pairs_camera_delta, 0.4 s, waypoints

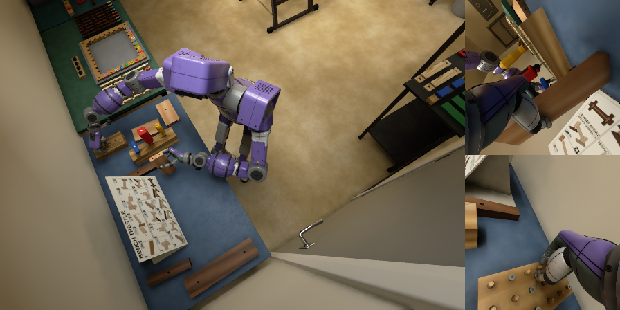R -728 -37 1405, 6 36 93, -25 91 -33, 6, tips 15 31 124, 16 62 125, 6 43 75, -10 40 66. L -376 41 1261, -87 48 -13, 49 77 -41, 13, tips 15 -24 124, 21 -52 126, 4 -52 125, -12 -52 122. Base. Camera 2111, -6 -36 -93

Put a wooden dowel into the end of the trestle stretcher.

R: position x=+0 y=+0 z=+1 rotation rx=+0.0 ry=+0.0 rz=+0.1 grip=-6 thumb thumb_x=+1 thumb_y=+7 thumb_z=-1 index index_x=+1 index_y=-6 index_z=-1 middle middle_x=+0 middle_y=+0 middle_z=-2 ring ring_x=+0 ring_y=+0 ring_z=-1 | L: position x=+0 y=+1 z=+2 rotation rx=+0.1 ry=+0.2 rz=-0.2 grip=-13 thumb thumb_x=+6 thumb_y=-50 thumb_z=-27 index index_x=-4 index_y=+34 index_z=-20 middle middle_x=+1 middle_y=+10 middle_z=-5 ring ring_x=+1 ring_y=+5 ring_z=-2 | base forward=+0 left=+0 turn_left=+0.0
